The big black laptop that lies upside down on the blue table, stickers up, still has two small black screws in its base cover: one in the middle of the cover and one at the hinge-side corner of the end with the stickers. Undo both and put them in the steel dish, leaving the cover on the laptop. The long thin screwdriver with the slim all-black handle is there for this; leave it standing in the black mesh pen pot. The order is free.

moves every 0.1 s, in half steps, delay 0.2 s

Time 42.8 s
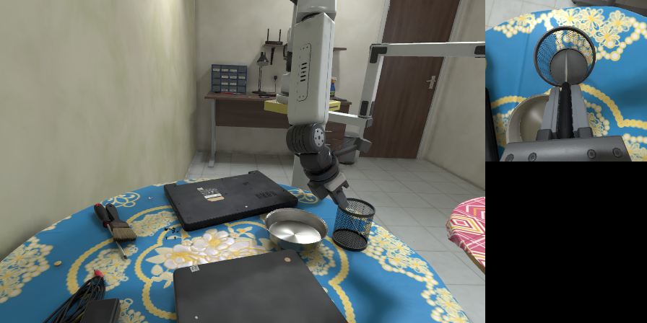C520 R558572386555580523537500407012

R477408497503510506500
R471390497503512508500
R466382502501516512500
R459390511502522516500
R445420533503538526500
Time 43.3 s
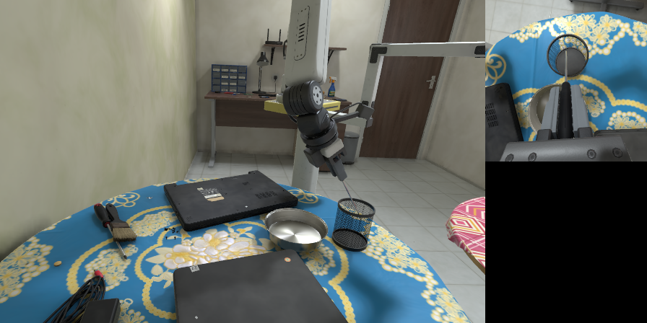C520 R553552385553583519530503405012

R428454555506550534500
R411484567506550534500
R397502567505544528500
R390514561504534520500
R388520558506528515500
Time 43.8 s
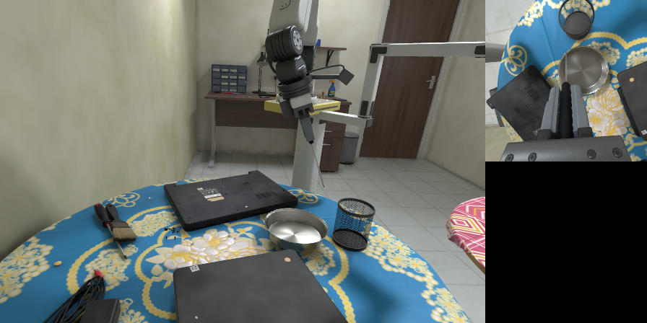C520 R532538398534594505488509401012

R388522556506524513500
R388522556505524511500
R388524556503522512500
R386524556504522514500
R386524554502520514500
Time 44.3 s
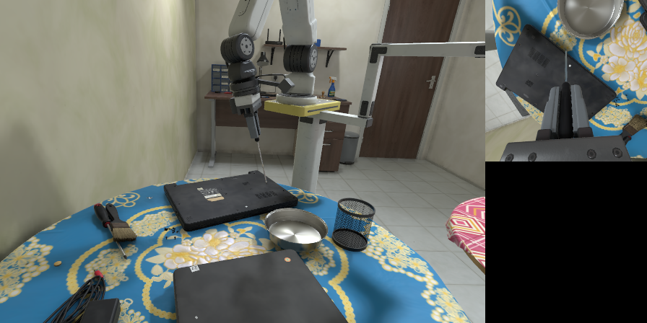C520 R506542412525597502466511407012

R386522554502520514500
R386524554502520514500
R384524554502518516500
R384524556502516516500
R386524554502514516500
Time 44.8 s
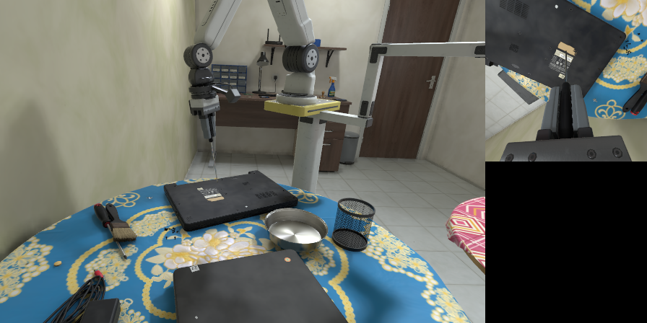C520 R477548426513599500448507415012

R397528550502512516500
R414532542502508514500
R448534524501504508500
R479530509
hold
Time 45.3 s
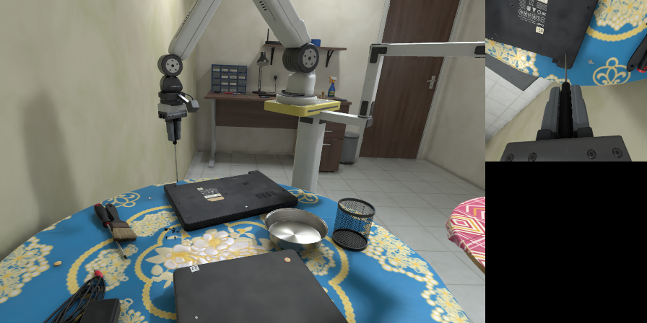C520 R451555439501600500438501421012

R500506500
hold
hold
hold
R500500500500540500500
R500500500500580500500
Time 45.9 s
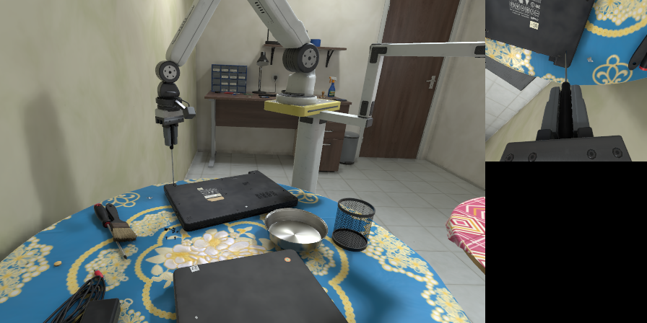C520 R450558439500600500438500421012

R500500500500598500500
R500500500500600500500
R500500500500600500500
R500500500500600500500
R500500500500600500500
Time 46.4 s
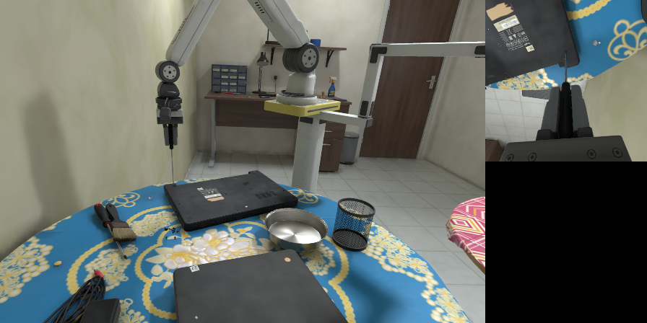C520 R450558439500600500402500481012

R500500500500600502500
R500500500500588502500
R502498500500552500500
hold
R500500500
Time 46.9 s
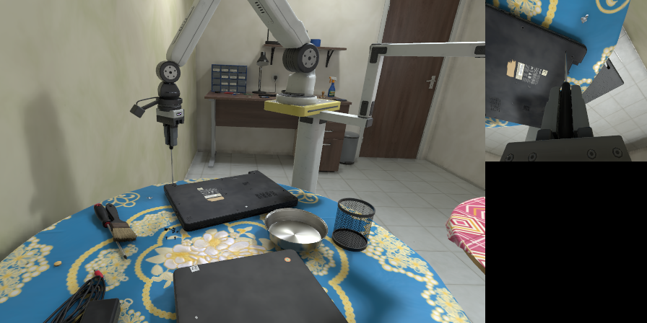C520 R450558439499600500420500559012

hold
hold
R499502510
R499506526
R500508532
R501508526
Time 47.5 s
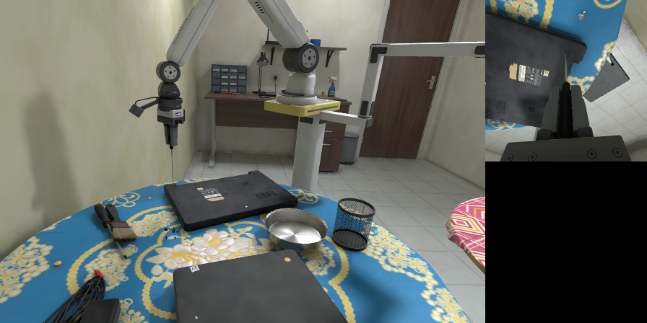C520 R450558441500600500421500562012

R502508514
R501506506
hold
R500502500
hold
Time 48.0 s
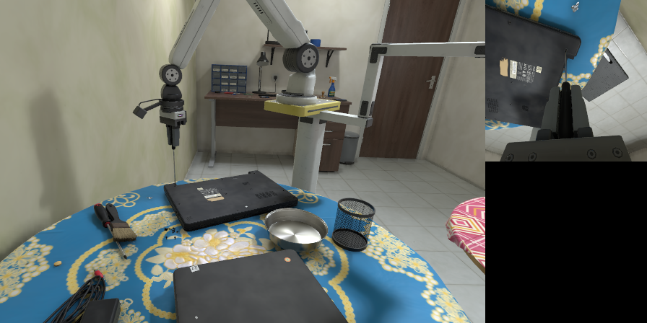C520 R450560445500600500421500562012

hold
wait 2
R500502500
R500504500
R500508500
R504510502
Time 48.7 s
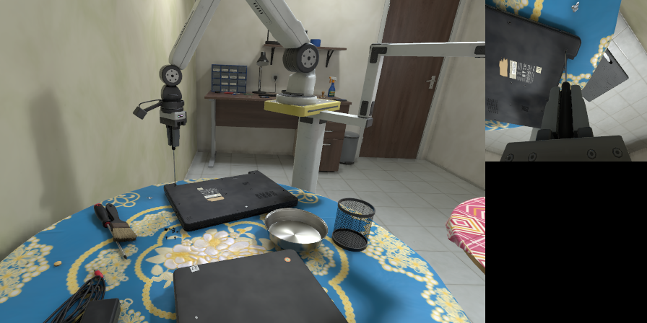C520 R450561445500600500421500562012

R506518503
R509524505
R508524503
hold
hold
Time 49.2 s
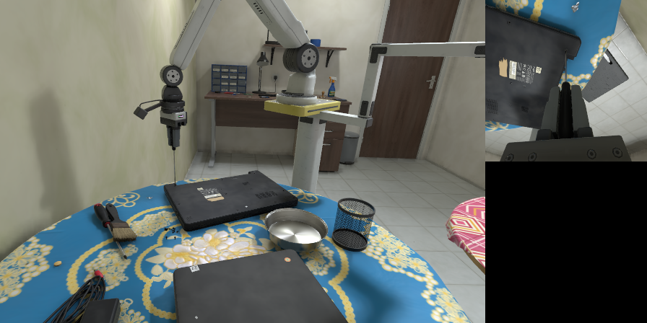C520 R450561446499600500421500562012

hold
R506526503500482498500
R506526503502460498500
R506526503502436498500
R506526503502420498500
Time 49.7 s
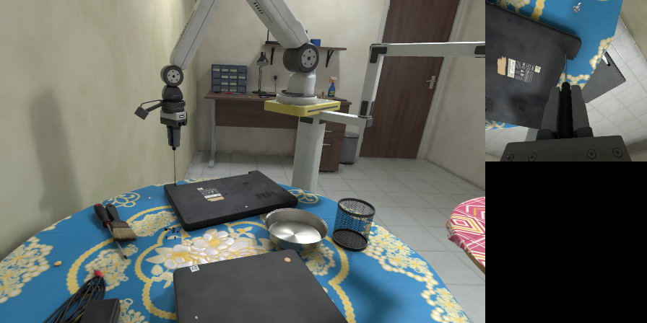C520 R450561446499600499417499555012

R506526503502412498500
R504526504502410498500
R504526504502410498500
R506526503500410498500
R506526503502410498500
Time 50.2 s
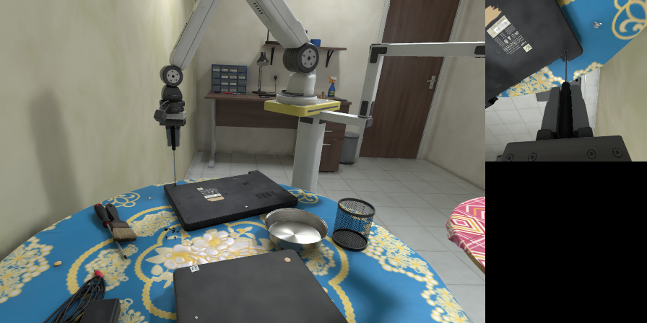C520 R450561445499600500401499488012

R506526503502408498500
R506526501502408498500
R506526503502408498500
R506526501502404498500
R506526501500400498500
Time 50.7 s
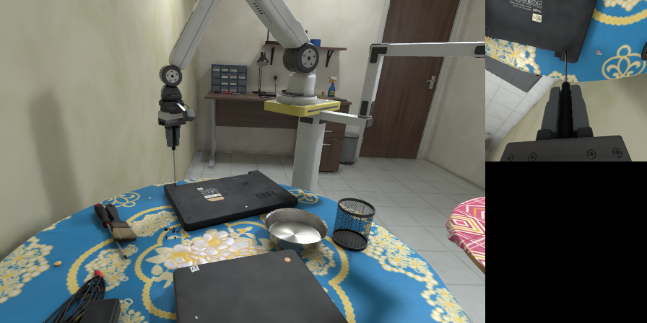C520 R450561445499600500445499416012

R506526501500398500500
R508526501500398500500
R508526501502398500500
R508526501502400498500
R506526501500400498500
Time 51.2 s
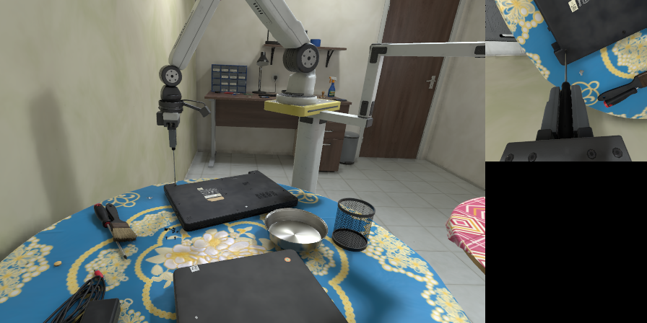C520 R450561445499600500521500402012

R508526501500398498500
R508526501500398500500
R508526501500398500500
R508526503500400498500
R508526503500400498500
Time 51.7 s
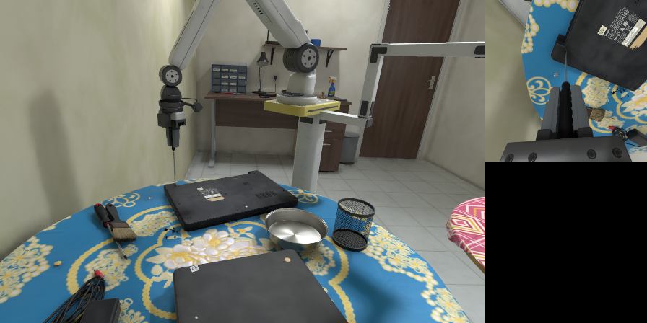C520 R450561445499600500589501455012

R508526503500400498500
R510526503500398500500
R510526503500398500500
R508526503502398498500
R508526503502400498500
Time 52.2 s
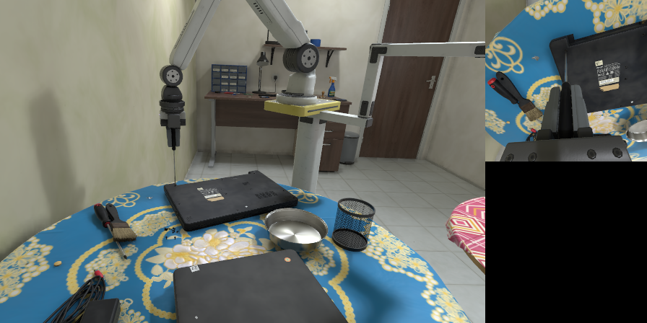C520 R450561445499600500591501541012

R508526503500400498500
R508526503500398498500
R508526503502404498500
R508526503500438498500
hold
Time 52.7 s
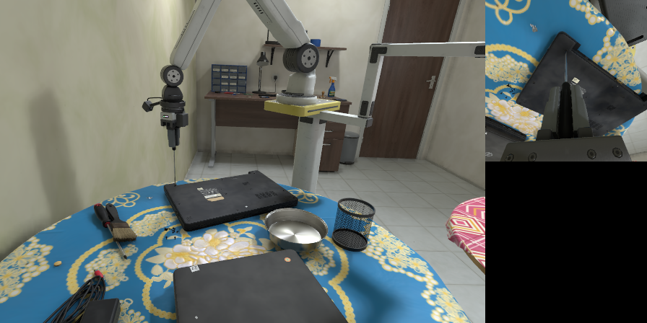C520 R451561445499600500526500597012

hold
hold
R502512500
R498498498502506496500
R498496498500538498500
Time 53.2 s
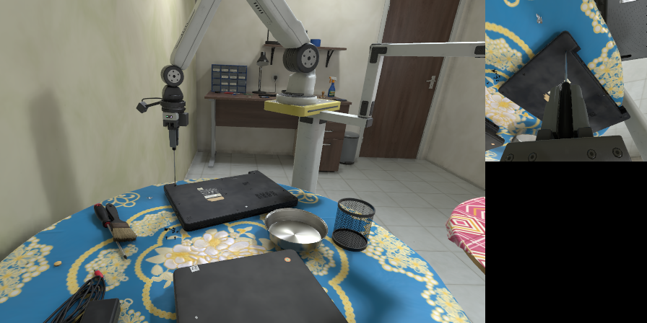C520 R451560445499600500508500600012

R498496498500576500500
R498498498500596500500
R498500498500600500500
R500500498500600500500
R500500498500600500500
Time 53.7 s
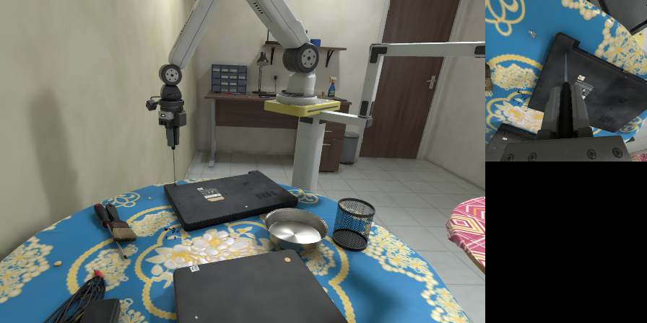C520 R450560445500600500558500582012

R498500498500600500500
R498500500500600500500
R498500500500600498500
R498500500500600498500
R498500500500600500500
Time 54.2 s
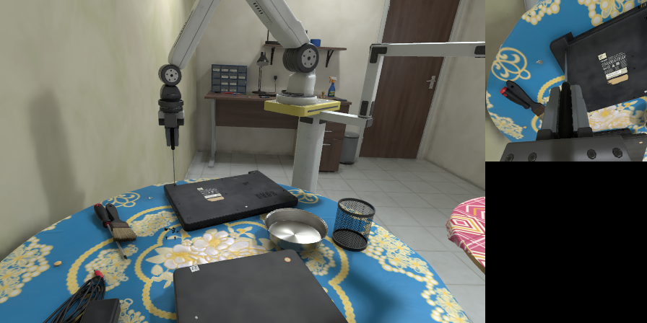C520 R450560444500600500600500506012

R500500502502600500500
R500500502500600500500
R498500500500600500500
R498500500500600500500
R500500502500600500500
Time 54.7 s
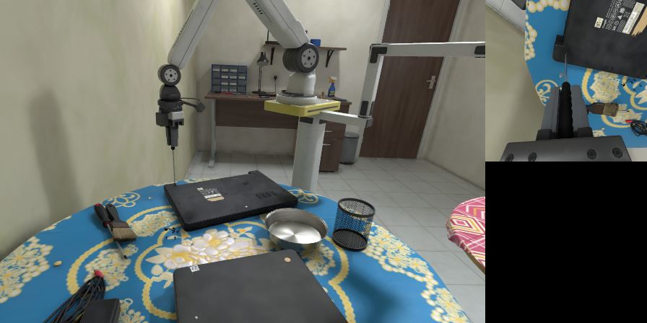C520 R449560445500600500567500426012

R500500502500602500500
R500498502500602500500
R500500502500600500500
R500500502500600500500
R500500502500600500500
